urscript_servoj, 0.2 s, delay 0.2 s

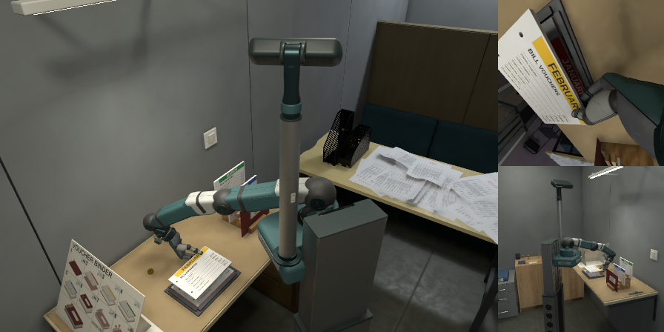R joints -56 98 23 106 0, 305 391 74, -56 -82 -10, 6 8 -100, 1, tips 14 39 124, 21 54 125, 3 54 125. Torso joints 879. Base. Camera -771 536 1188, 79 -28 -54, -36 -93 -4
servoj([-0.9768, 1.7049, 0.4063, 1.8557, 0.0063])
rq_move(254)
set_thumb([0.014, 0.039, 0.124])
set_index([0.021, 0.054, 0.125])
set_middle([0.003, 0.054, 0.125])
set_torso([0.879])
set_base([0.000, 0.000, 0.0000])

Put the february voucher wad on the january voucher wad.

servoj([-0.9716, 1.6264, 0.5668, 1.7763, 0.0034])
rq_move(255)
set_thumb([0.015, 0.073, 0.106])
set_index([0.019, 0.028, 0.111])
set_middle([0.004, 0.046, 0.121])
set_base([0.000, 0.000, -0.0002])
